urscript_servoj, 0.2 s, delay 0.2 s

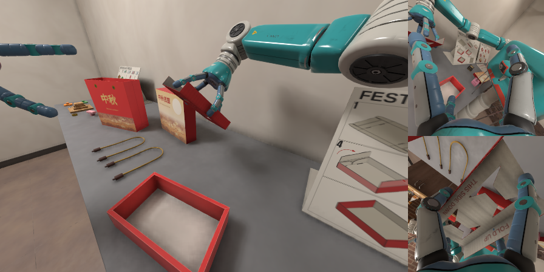R joints 70 19 -37 44 -85 94 6, 545 -49 202, -29 61 -74, -90 -43 -1, 104, tips 0 -59 124, 87 0 116, 0 58 124, -87 0 116. L joints 26 49 -13 101 -41 78 -75, 385 192 321, -22 -97 -6, -12 -3 99, 126, tips 0 73 123, 95 0 110, 0 -73 123, -96 0 109. Torso joints 557. Base. Head -8 29. Camera 166 -12 317, 86 -12 -49, -14 -99 0
servoj([1.2162, 0.3232, -0.6527, 0.7713, -1.4904, 1.6338, 0.1133]) # right
rq_move(45) # right
set_thumb([0.000, -0.059, 0.124]) # right
set_index([0.087, 0.000, 0.116]) # right
set_middle([0.000, 0.058, 0.124]) # right
set_ring([-0.087, 0.000, 0.116]) # right
servoj([0.4622, 0.8601, -0.2345, 1.7676, -0.7189, 1.3633, -1.3022]) # left
rq_move(0) # left
set_thumb([0.000, 0.073, 0.123]) # left
set_index([0.095, 0.000, 0.110]) # left
set_middle([0.000, -0.073, 0.123]) # left
set_ring([-0.096, 0.000, 0.109]) # left
set_torso([0.557])
set_base([0.000, 0.000, 0.0000])
set_head([-0.1379, 0.5114])

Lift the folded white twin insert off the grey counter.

servoj([0.9870, 0.2499, -0.4619, 1.0376, -1.2932, 1.5473, 0.2486]) # right
rq_move(77) # right
set_thumb([0.000, -0.057, 0.124]) # right
set_index([0.081, 0.000, 0.119]) # right
set_middle([0.000, 0.054, 0.124]) # right
set_ring([-0.081, 0.000, 0.119]) # right
servoj([0.2821, 0.8625, -0.2548, 1.7969, -0.5850, 1.2414, -1.0706]) # left
set_index([0.097, 0.000, 0.108]) # left
set_ring([-0.097, 0.000, 0.108]) # left
set_torso([0.558])
set_base([0.000, 0.000, 0.0003])
